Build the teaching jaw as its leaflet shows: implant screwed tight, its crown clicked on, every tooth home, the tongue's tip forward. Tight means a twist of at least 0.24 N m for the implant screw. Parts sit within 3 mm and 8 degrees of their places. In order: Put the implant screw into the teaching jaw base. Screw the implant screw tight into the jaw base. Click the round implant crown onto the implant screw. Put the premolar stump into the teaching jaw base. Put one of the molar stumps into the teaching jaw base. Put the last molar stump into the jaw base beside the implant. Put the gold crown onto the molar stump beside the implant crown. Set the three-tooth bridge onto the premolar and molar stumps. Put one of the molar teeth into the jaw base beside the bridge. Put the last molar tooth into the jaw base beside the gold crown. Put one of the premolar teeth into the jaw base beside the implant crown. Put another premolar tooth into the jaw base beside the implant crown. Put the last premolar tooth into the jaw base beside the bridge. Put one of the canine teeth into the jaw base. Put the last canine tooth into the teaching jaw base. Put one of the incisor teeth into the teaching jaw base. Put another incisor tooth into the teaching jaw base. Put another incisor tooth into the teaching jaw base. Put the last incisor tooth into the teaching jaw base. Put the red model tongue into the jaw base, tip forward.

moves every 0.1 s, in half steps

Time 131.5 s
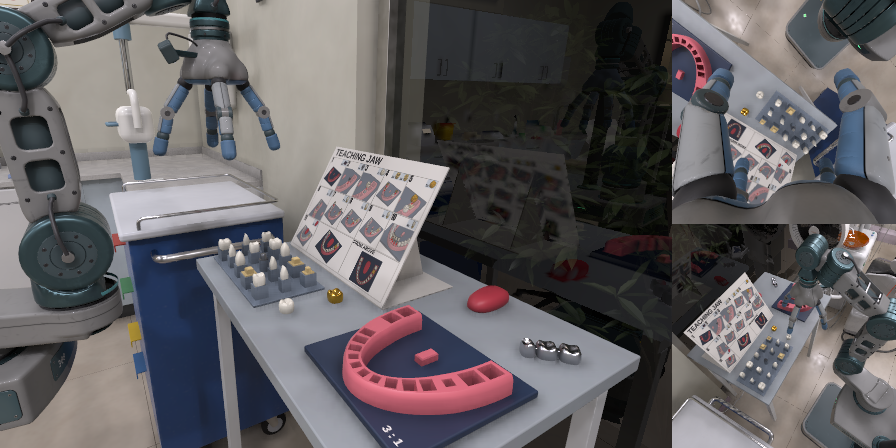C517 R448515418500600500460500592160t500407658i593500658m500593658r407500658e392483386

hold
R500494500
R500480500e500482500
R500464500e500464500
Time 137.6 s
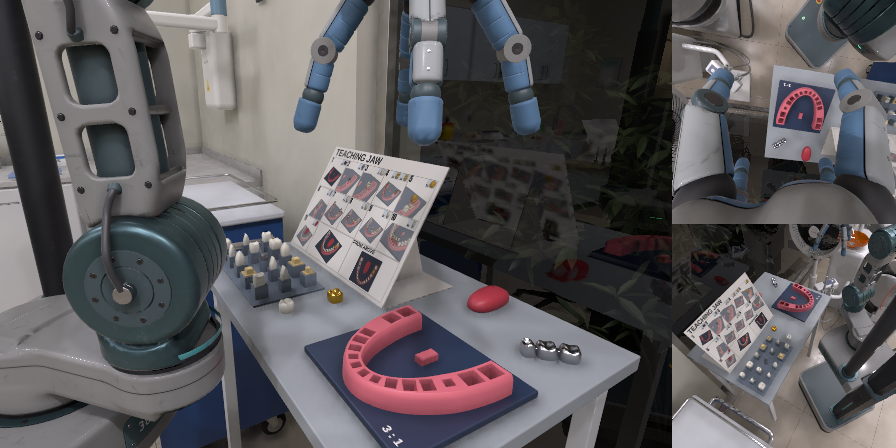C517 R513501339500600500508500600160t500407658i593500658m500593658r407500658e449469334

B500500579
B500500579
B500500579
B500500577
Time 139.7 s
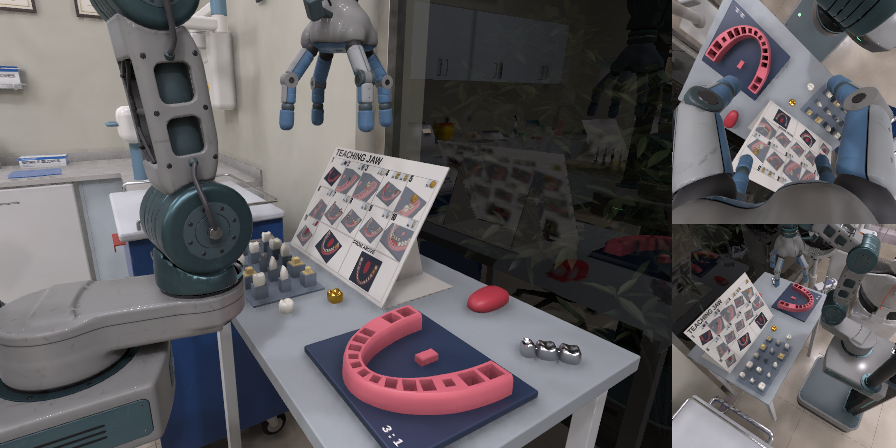C517 R497506407500600500459500591145t500419658i582500658m500582658r418500658e445469365

R458562555500532500500t500511500i489500500m500489500r511500500
R453566559500534500500t500511500i489500500m500489500r511500500
R454568561502534499500t500512500i489500500m500489500r511500500
R454568561503534501500t500511500i489500500m500489500r511500500
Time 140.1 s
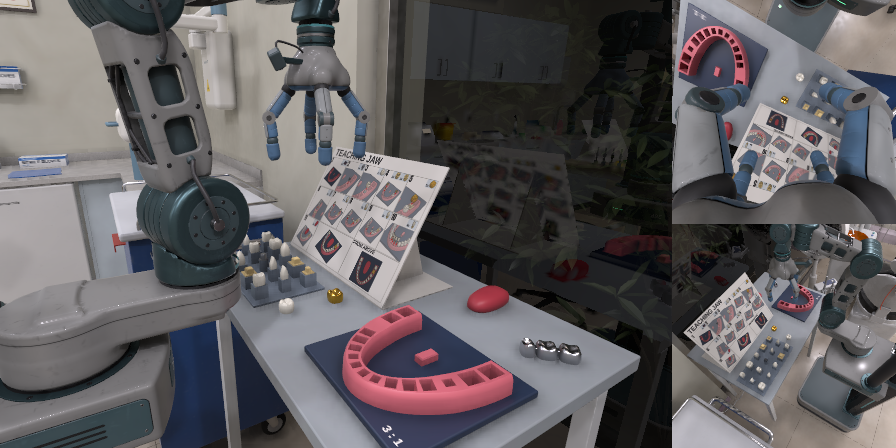C517 R488520419500600499482501598119t500432658i570500658m500570658r430500658e440470367

R453568559501536502500t500511500i489500500m500489500r511500500
R453568559500534500500t500512500i489500500m500489500r511500500
R454568561500534500500t500512500i489500500m500489500r511500500
R454568561502534499500t500512500i488500500m500488500r512500500
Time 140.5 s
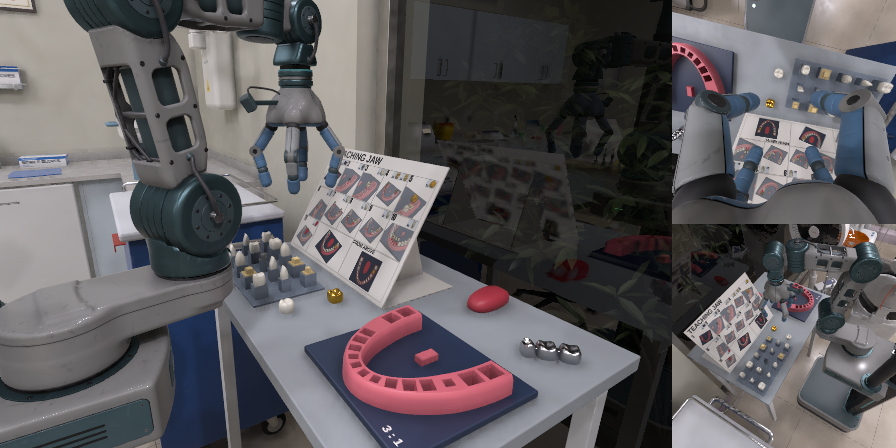C517 R478534432500600499508501600091t500447658i557500658m500557658r443500658e438469373

R454568561502534499500t500512500i488500500m500488500r512500500
R454568561503534501500t500512500i488500500m500488500r512500500
R454568561503534501500t500513500i487500500m500487500r513500500
R454568561503536501500t500513500i487500500m500487500r513500500
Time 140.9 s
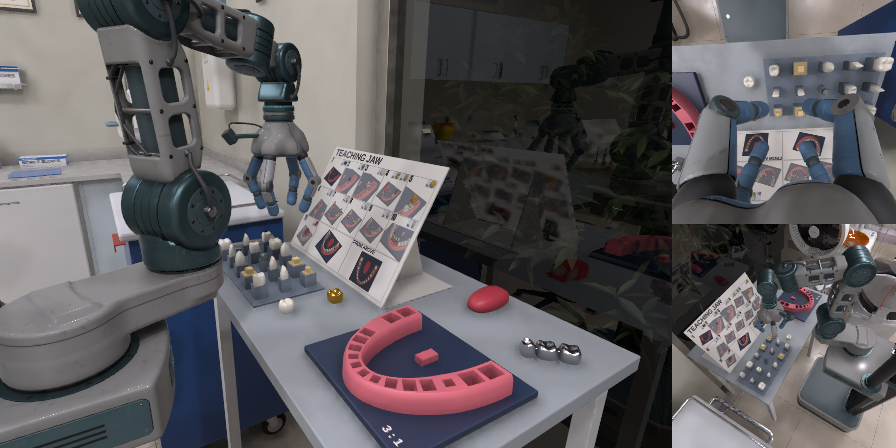C517 R469549445500600499533501594062t500462658i543500658m500543658r457500658e436469382

R453566562503536501500t500513500i487500500m500487500r513500500
R454566561501534502500t500506500i487500500m500487500r513500500
R459560554500530500500t500502499i495500499m500495499r505500499
R466550545502526499500t500509496i488500495m500488495r512500495
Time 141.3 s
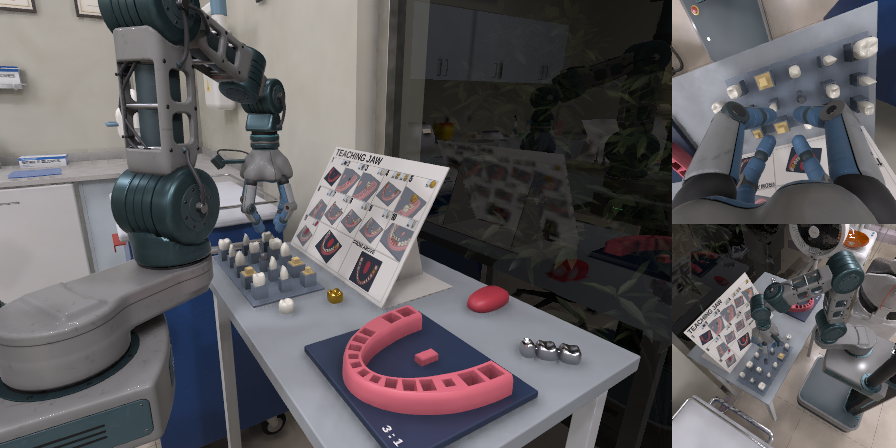C517 R459563457500600499555501583037t500473658i529500658m500529658r471500658e436469396

R475536533503518501500t500502500i496500500m500496500r504500500
R484522521503512501500t500506498i489500496m500489496r511500496
R494510510t500510495i481500491m500481491r519500491
Rt500498501i502500501m500502501r498500501
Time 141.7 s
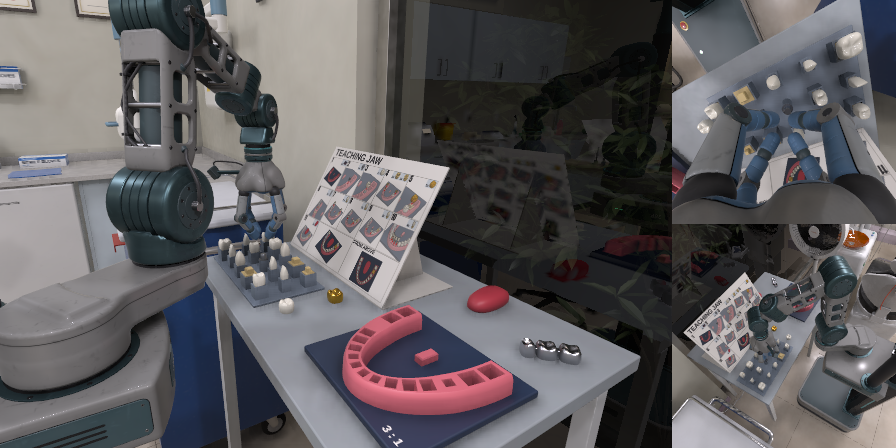C517 R455569462500600499563500577017t500481654i517500653m500517653r483500653e435469402

R500500500t500501500i499500500m500499500r501500500
Rt500492504i511500506m500511506r489500506
hold
R499510503i506500503m500506503r494500503
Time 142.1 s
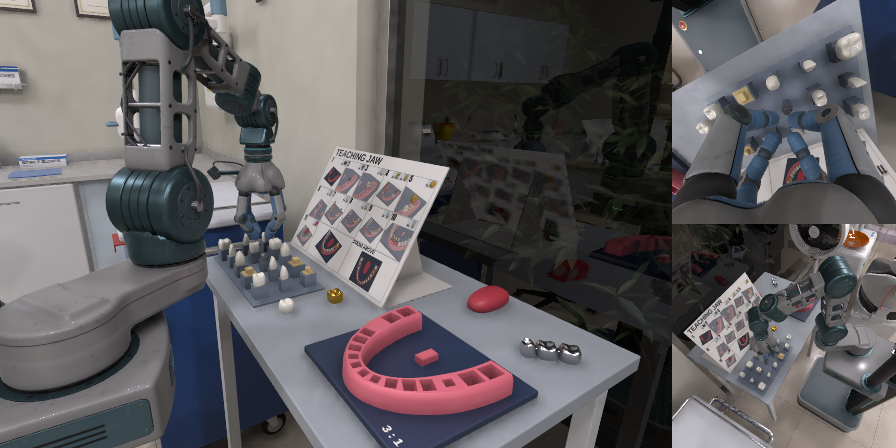C517 R455569462500600500563500578026t500477657i522500656m500522656r478500656e435469402

R497530506
R495546507
R497552506
R499546503
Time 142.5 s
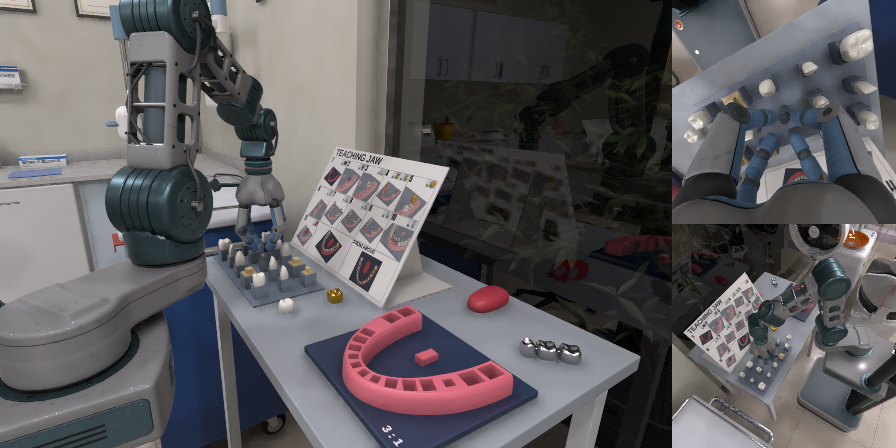C517 R455577464500600500563500578030t500476657i524500657m500524657r476500657e436470408

R500536500
R499520498
R499508498
hold
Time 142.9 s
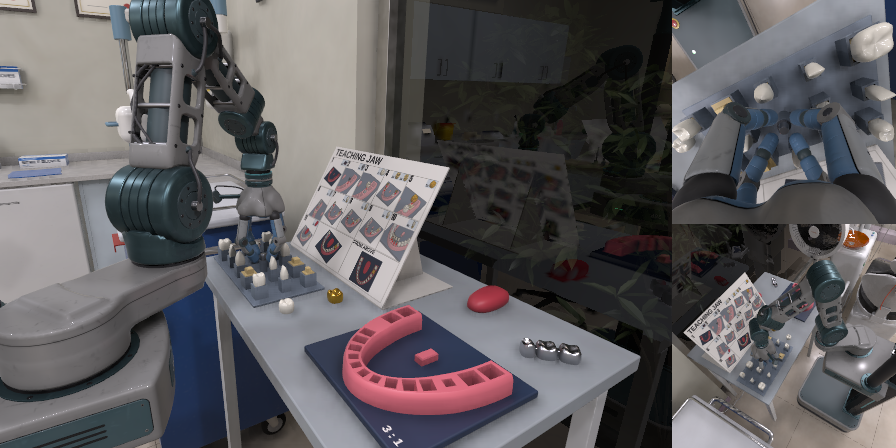C517 R455582463500600500563500578030t500476657i524500657m500524657r476500657e437471411

hold
Rt500505500i495500500m500495500r505500500
hold
Rt500505500i495500500m500495500r505500500
Rt500505500i495500500m500495500r505500500
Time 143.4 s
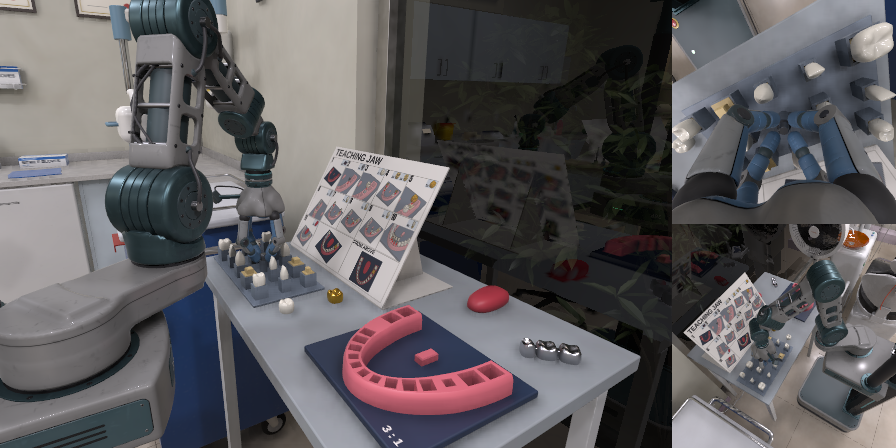C517 R455582463500600500563500578021t500480657i520500657m500520657r480500657e437471411

Rt500505500i495500500m500495500r505500500
Rt500505500i495500500m500495500r505500500
Rt500505500i495500500m500495500r505500500
Rt500501500i495500500m500499500r501500500
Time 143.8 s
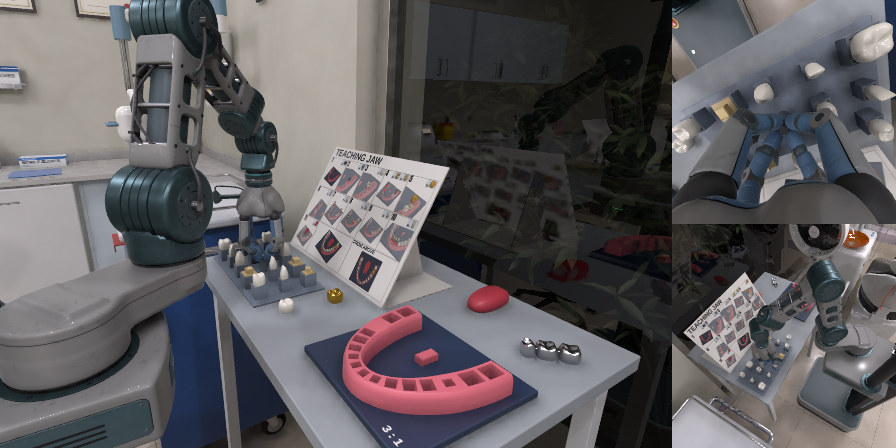C517 R455582463500600500563500578011t500485658i515500658m500516658r484500658e437471410

Rt500506497i491500495m500491495r509500495
Rt500516490i476500484m500475484r525500484
Rt500525483i463500471m500462471r538500471
Rt500527481i461500468m500460468r540500468
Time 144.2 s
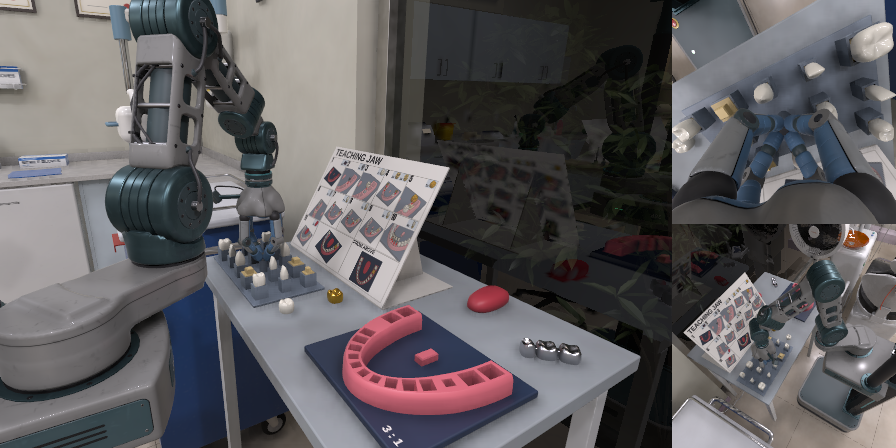C517 R455582463500600500563500578007t500487656i513500657m500514657r486500657e437471411

Rt500526482i462500469
Rr539500469
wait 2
R500484500
R500466500
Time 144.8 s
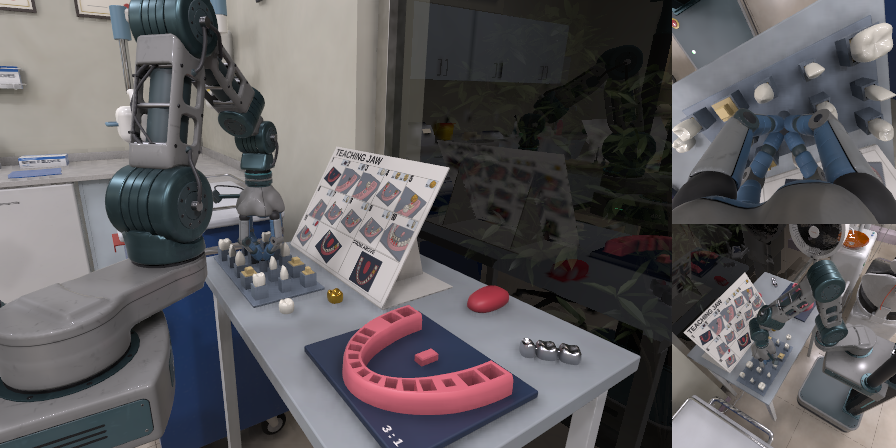C517 R455581463500600500563500578007t500488656i513500657m500514657r487500657e437471410

R500448500
R503440498500498500500
R515446482500490500500
R528458461500480500500
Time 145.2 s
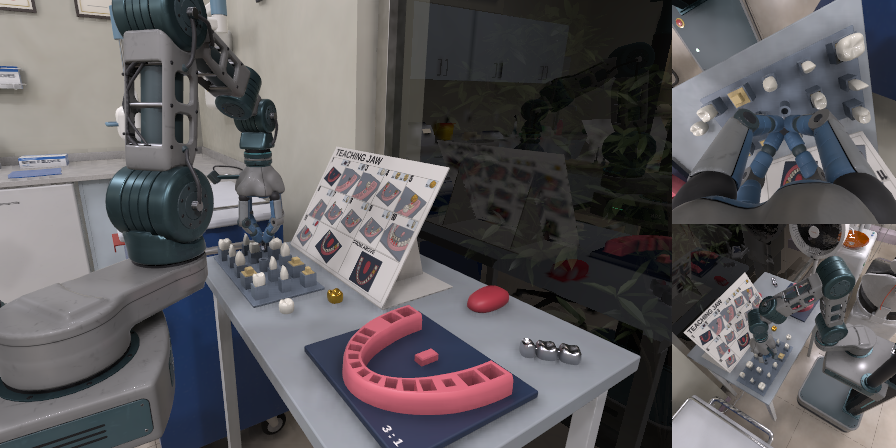C517 R456570462500600500561500579007t500488656i513500657m500514657r487500657e435469402

R547476434500466500500
R561490414498452501500
R573500398498444501500
R579504389498440501500
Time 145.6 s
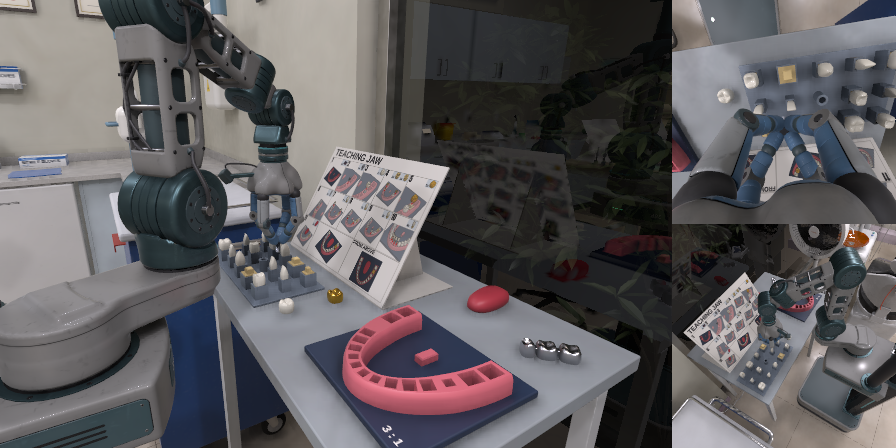C517 R468567445500600500533500594007t500488656i513500657m500514657r487500657e439468388

R580504387500438500500
R581504388499438498500
R581504388499438498500
R581506388497438499500
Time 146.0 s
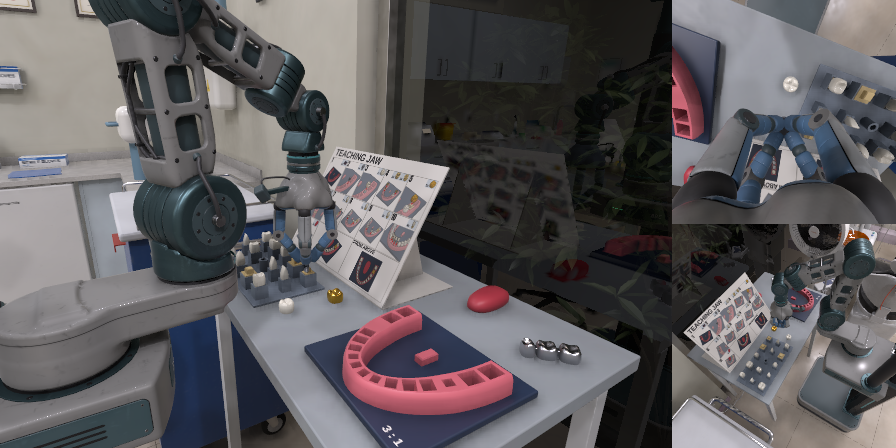C517 R485568422500600501488499599007t500488656i513500657m500514657r487500657e444469372

R580506387497438499500
R580506387500438500500
R580504387500438500500
R581504388499438498500
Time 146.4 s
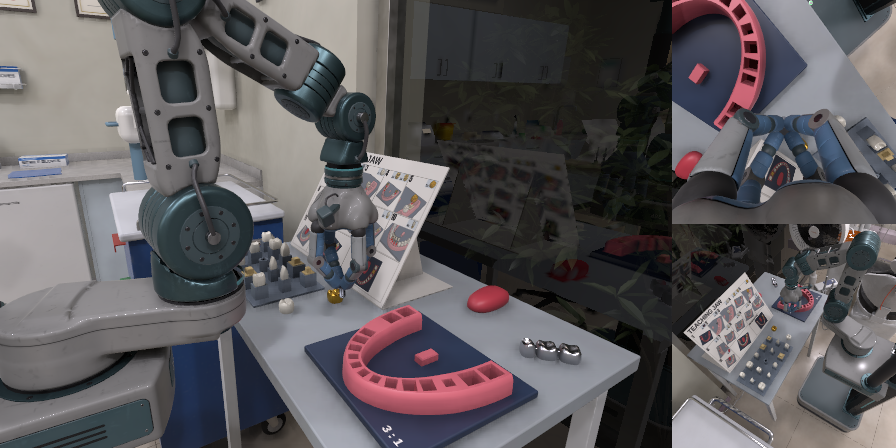C517 R501569398499600501446499584007t500488656i513500657m500514657r487500657e450469361

R579504389499438498500
R579504389499438498500
R580506387499438498500
R579506389499438498500t500525483
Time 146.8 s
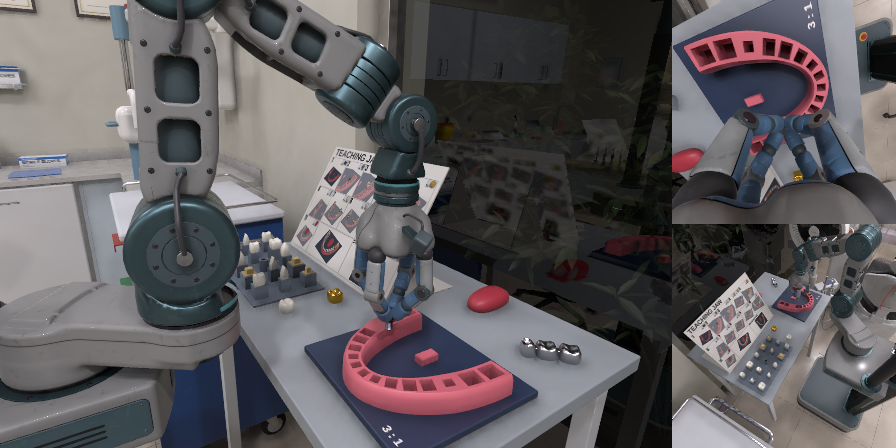C517 R518570374499600501415499552007t500488656i513500657m500514657r487500657e460469353

R570504402499444498500
R559502418499454498500
R543502443499466498500
R529502462499478498500
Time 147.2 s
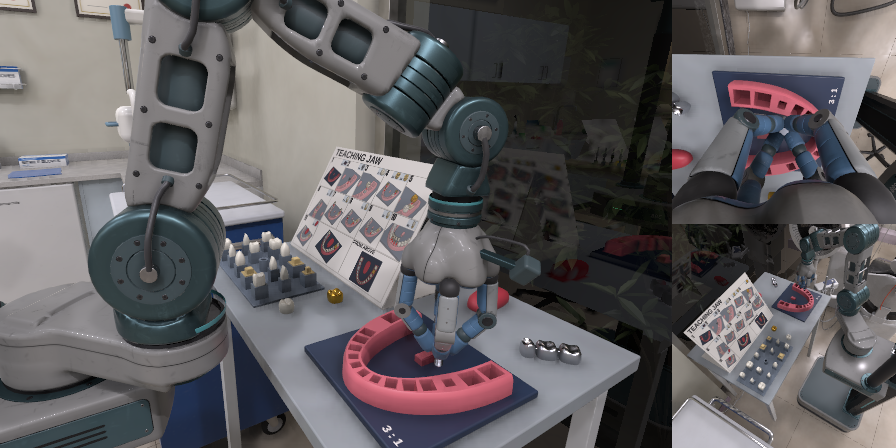C517 R531571356499600500402499521007t500488656i513500657m500513657r487500657e469471346

R515500482
R506500494499496498500
R500500500
R498500501499500498500
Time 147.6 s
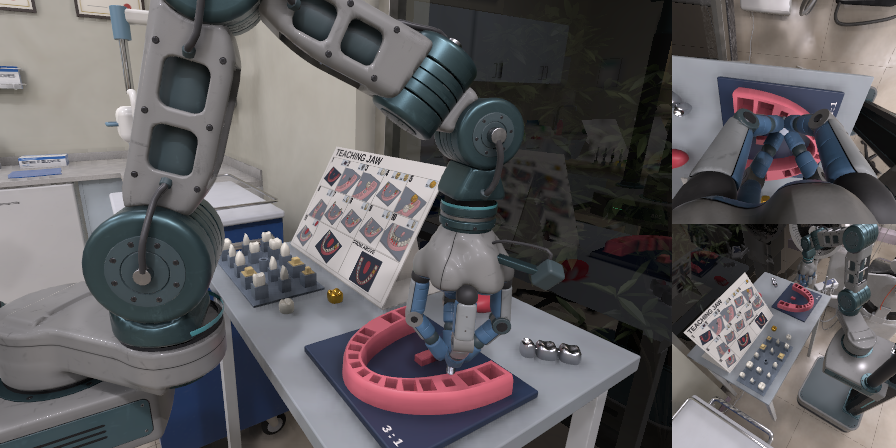C517 R533571354500600500401500515007t500488656i513500657m500513657r487500657e470471345

hold
hold
hold
R501520502
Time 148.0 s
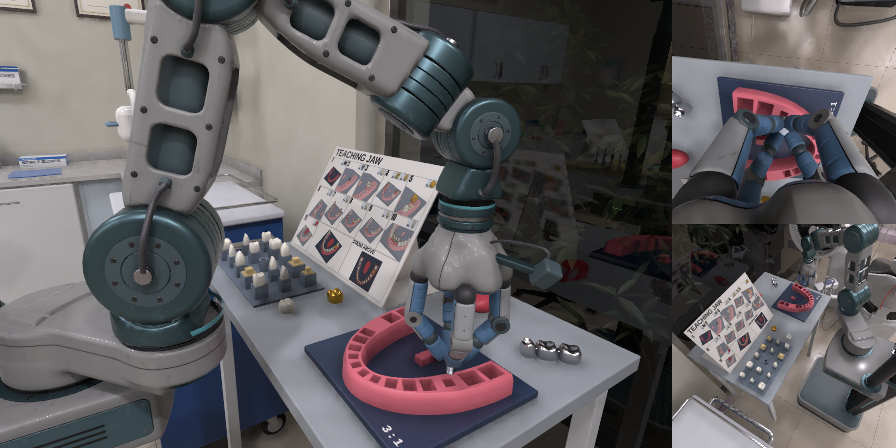C517 R533571354500600500401500516007t500488656i513500657m500513657r487500657e470471345

R501538502
R501540502
R499530503
R498516501
